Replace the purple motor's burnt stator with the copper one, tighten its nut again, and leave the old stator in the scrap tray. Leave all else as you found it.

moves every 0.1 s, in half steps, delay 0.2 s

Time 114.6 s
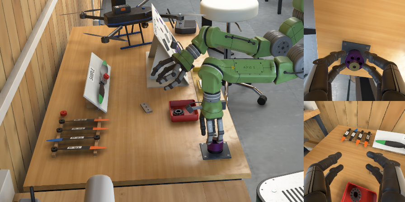C528 R498705668423555469463500593060t518462647i518538647m482538647r482462647e618690711 L541733609500600500471500596042t519529646i518471647m482471647r482529647e618668618

L503500498500480500500e499498498
hold
L502498499
hold
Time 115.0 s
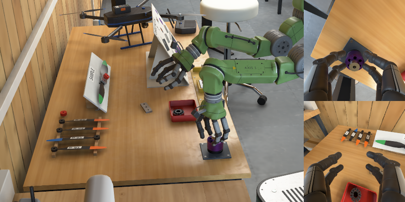C528 R498705668423555469463500593060t518462647i518538647m482538647r482462647e618690711 L541733608500600500441500581042t519529646i518471647m482471647r482529647e618668617

hold
Lm500507502r500493502
Lm500512498r500488498
Lm500513497r500487497
Lm500514496r500486496
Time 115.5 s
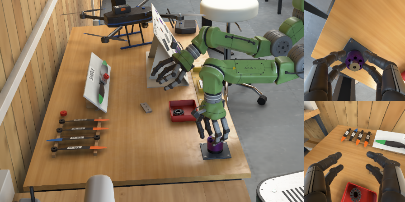C528 R498705668423555469463500593060t518462647i518538647m482538647r482462647e618690711 L541733608500600500442500581042t519529646i518471647m482472647r482528647e618668617

Lm500513496r500486495
Lm500514495r500486495
Lm500513495
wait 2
L499498506500536500500
L496498509500576500500
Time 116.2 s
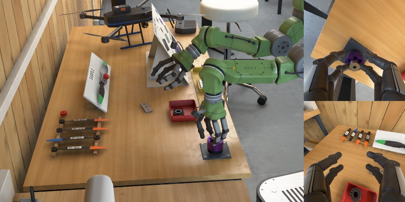C528 R498705668423555469463500593060t518462647i518538647m482538647r482462647e618690711 L541733608500600500442500581042t519529646i518471647m482482646r482520646e618668617

L497498514500602500500
L499498517500612500500
L503498520500618500500
L507498519500622500500
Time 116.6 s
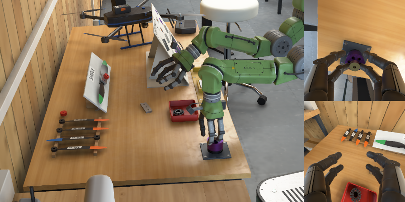C528 R498705668423555469463500593060t518462647i518538647m482538647r482462647e618690711 L541733609500600500484500599042t519529646i518471647m482482646r482520646e618669618

Re497498499 L511498517500622500500e506524506
Re497496499 L511498514500620500500e508526505
Re497496499 L515498512500620500500e509524504
Re497496499 L518498510500620500500e511520503
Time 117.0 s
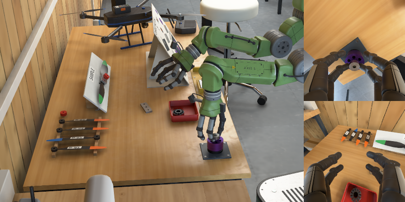C528 R498705668423555469463500593060t518462647i518538647m482538647r482462647e618690711 L542733613500600499566501575042t519529646i518471647m482481646r482519646e619673619

L519500504499620498500
L521500499499620498500
L518500496499620498500
L518500491499622498500
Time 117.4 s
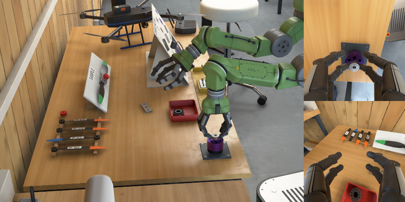C528 R498705668423555469463500593060t518462647i518538647m482538647r482462647e618689711 L545733615499600500600501497042t519529646i518471647m482482645r482519646e622678620

L516498488499620498500
L513498487499620498500
L509500485499620498500
L506500482500620500500
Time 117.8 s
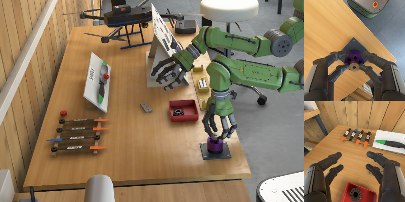C528 R498705668423555469463500593060t518462647i518538647m482538647r482462647e618689711 L548733613499600500561500421042t519529646i518471647m482482645r482519646e625682619

L501498483500620500500
L497498483499620498500
L493500485497622499500
L492498486498622501500
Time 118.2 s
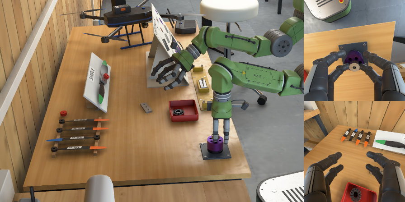C528 R498705668423555469463500593060t518462647i518538647m482538647r482462647e618689711 L549733610499600500478500402042t519529646i518471647m482482645r482519646e625686618

L489498490500620500500
L487500494500620500500
L485500498498622501500
L486498500498620501500
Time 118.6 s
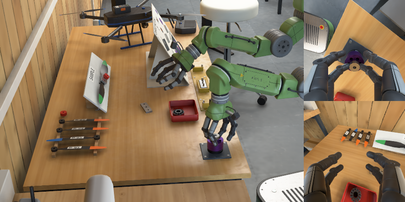C528 R498705668423555469463500593060t518462647i518538647m482538647r482462647e618689711 L547733607500600500410500455042t519529646i518471647m482482645r482519646e621688617

L488498503500608500500
L490500506500590500500
L496498505500554500500
L499498503501520502500
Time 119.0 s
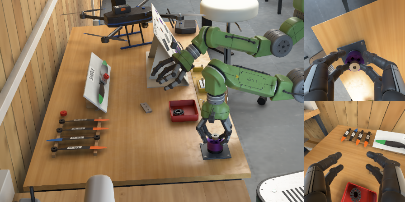C528 R498705668423555469463500593060t518462647i518538647m482538647r482462647e618689711 L543733606500600500408500538042t519529646i518471647m482482645r482519646e617690616

hold
L503498501500500500500
hold
hold
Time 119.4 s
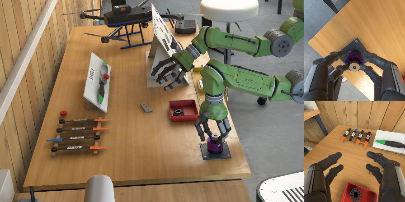C528 R498705668423555469463500593060t518462647i518538647m482538647r482462647e618689711 L542733607500600500419500559042t519529646i518471647m482482645r482519646e617690616

Lm500509497r500490497
L503498501500494500500m500503499r500497499
L508498497500462500500i500499500m500499500r500501500
L514498496500428500500t500502500i500498500m500499500r500501500
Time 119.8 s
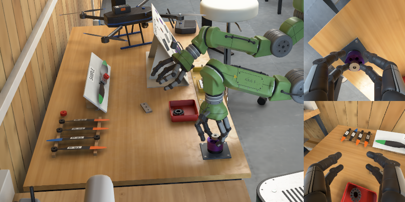C528 R498705668423555469463500593060t518462647i518538647m482538647r482462647e618689711 L542733607500600500419500559042t519529646i518471647m482482645r482519646e617690616

L517498497498402501500t500501500i500499500m500499500r500501500
L518500498500388500500t500499500i500501500
L520500502500380500500t500498500i500501500
L519498504500378500500
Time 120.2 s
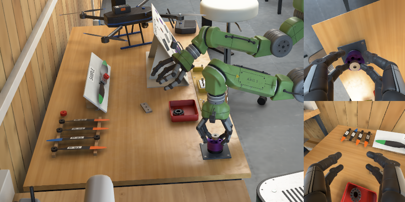C528 R498705668423555469463500593060t518462647i518538647m482538647r482462647e618689711 L544733606500600500402500518045t519530646i518470647m482480645r482522646e619689616

L517498508500380500500
L515498512501380502500
L512498516500380500500
L507498519502380499500m500495500r500505500e506488506
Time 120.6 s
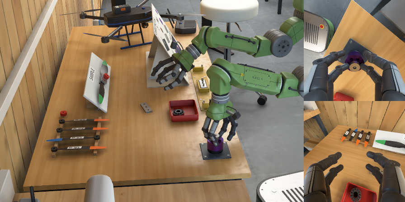C528 R498705668423555469463500593060t518462647i518538647m482538647r482462647e618689711 L548733607500600500424500435042t519529646i518470647m482480646r482522646e623686617

L503500520502380499500m500493500r500506500
L499500517500380500500r500506500
L496498517500380500500m500496501
L493498516501378502500m500497501
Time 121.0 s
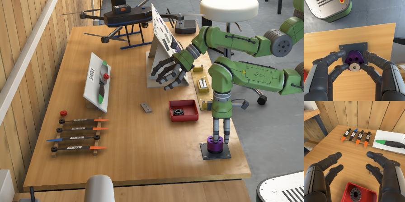C528 R498705668423555469463500593060t518462647i518538647m482538647r482462647e618689711 L549733611500600500502500400042t519528646i518470647m482476646r482525646e625684618

L490498514501380502500
L487498510500380500500
L485496507500380500500
L483498503501380502500e484484501
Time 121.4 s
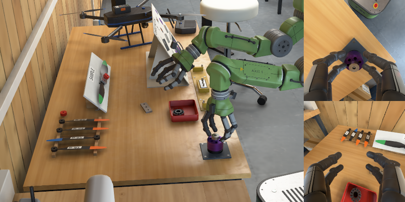C528 R498705668423555469463500593060t518462647i518538647m482538647r482462647e618689711 L548734614500600500578500438042t519528646i518470647m482472646r482529646e624679619

L483498499501380502500
L485498495501378502500
L486498492501380502500
L488498489501380502500
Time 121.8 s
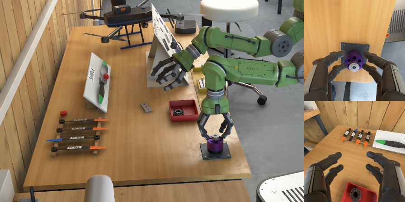C528 R498705668423555469463500593060t518462647i518538647m482538647r482462647e618689711 L544733615500600500598500521042t519528646i518470647m482472647r482529646e621674620

L492496486500380500500
L496498482500380500500e491486494
L498498482500380500500e496498493
L503498482500382500500e499500494
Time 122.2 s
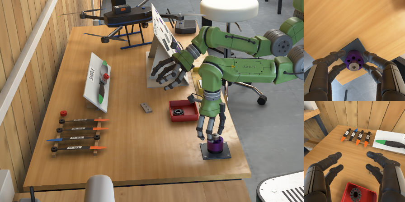C528 R498705668423555469463500593060t518462647i518538647m482538647r482462647e618689711 L541733613500600500545500589042t519528646i518470647m482472647r482529646e618669619

L505498485498392501500e501498494
L507498489498408501500e504502495
L506500494500444500500e502506496
hold
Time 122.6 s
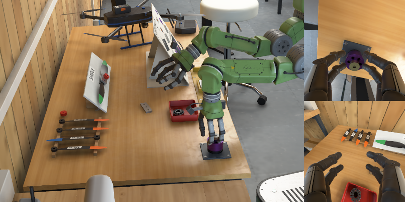C528 R498705668423555469463500593060t518462647i518538647m482538647r482462647e618689711 L541733609500600500463500593042t519528646i518470647m482472647r482529646e618668617

L502498499
hold
Lm500509500r500491500
Lm500512498r500489499
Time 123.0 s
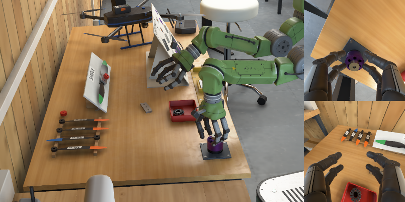C528 R498705668423555469463500593060t518462647i518538647m482538647r482462647e618690711 L541733608500600500441500581042t519528646i518470647m482472647r482529646e618669617

Lm500512498r500488499
Lm500512497r500488498
Lm500512497r500487497
Lm500512496r500487495
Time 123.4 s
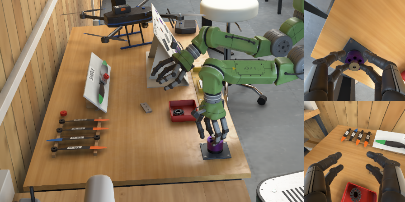C528 R498705668423555469463500593060t518462647i518538647m482538647r482462647e618690711 L541733608500600500442500581042t519528646i518470647m482481646r482520646e618669617

Lm500512496
hold
Lr500488496
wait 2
L499498506500536500500
L497498511498576501500
L498498515499602503500
L499500517500614500500
L504500518500620500500
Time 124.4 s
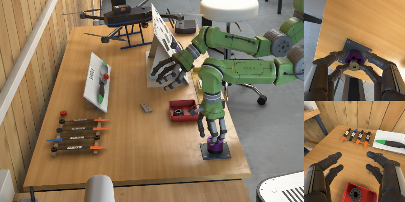C528 R498705668423555469463500593060t518462647i518538647m482538647r482462647e618690711 L541733609500600499465500594042t519528646i518470647m482481646r482520646e618670617

L509498518500620500500
L512500516500620500500
L513500513500620500500
L516500511499620498500
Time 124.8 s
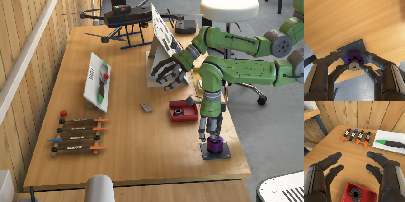C528 R498705668423555469463500593060t518462647i518538647m482538647r482462647e618690711 L541733612499600500548501588042t519528646i518470647m482481646r482519646e619673619

L519500507499620498500
L521500503500620500500
L521498499500622500500
L520500495499622498500
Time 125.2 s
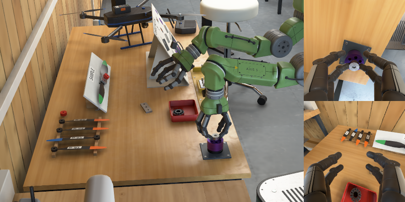C528 R498705668423555469463500593060t518462647i518538647m482538647r482462647e618690711 L544733615499600499598501519042t519528646i518470647m482481646r482519646e621677620

L518500491499620498500
L516500488499620498500
L512500485499620498500
L509498485499620498500
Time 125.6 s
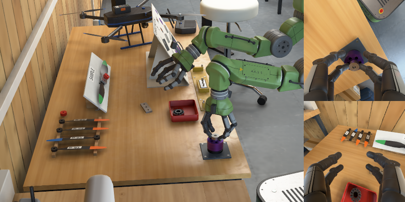C528 R498705668423555469463500593060t518462647i518538647m482538647r482462647e618690711 L548733614499600500577501436042t519528646i518470647m482481646r482519646e624681619

L506498482499620498500
L501500483500620500500
L498500482498620501500
L495498484498620501500
